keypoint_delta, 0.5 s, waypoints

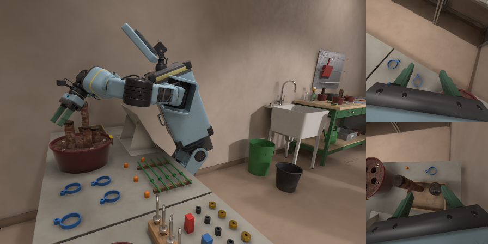R -717 225 1521, -34 83 -45, -73 7 69, 70. L -497 224 783, -42 77 -49, -75 1 66, 64. Base. Camera 1301, 1 25 97, 100 -4 0

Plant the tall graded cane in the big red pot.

R481525488496516522500504526 L501500501 B500500500
